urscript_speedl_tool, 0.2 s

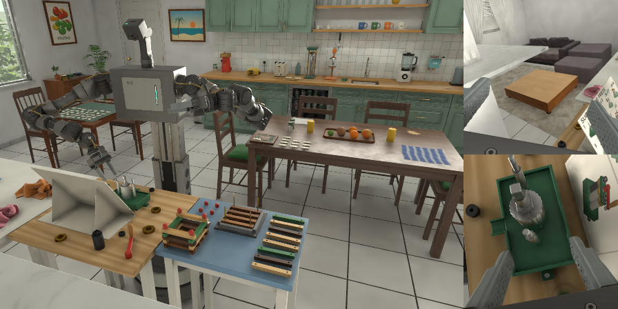R -627 735 1417, 49 85 -20, -37 0 -93, 65. L -223 310 1136, -94 7 -34, -29 37 88, 110. Base. Camera 880, 0 40 92, 100 1 0

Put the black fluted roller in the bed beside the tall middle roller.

speedl(in_tool([-0.206, 0.037, -0.077, 0.23, 0.23, -0.28]), a=5) # right
rq_move(105) # right
speedl(in_tool([0.001, 0.001, 0.001, 0.00, 0.00, 0.00]), a=5) # left
rq_move(0) # left
set_base([0.000, 0.000, 0.00])
